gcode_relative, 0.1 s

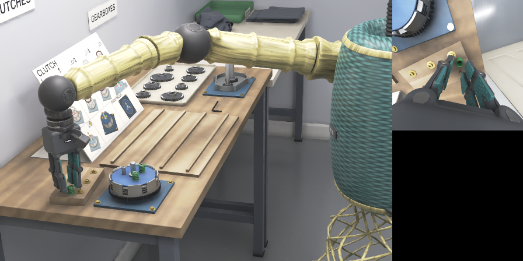R 923 164 54, 1 0 -100, 83 55 0, 27. Base. Camera 714 1639 793, -7 -92 -39, -100 9 -3

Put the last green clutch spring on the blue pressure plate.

G91 G1 X0.1 Y0.2 Z-0.8
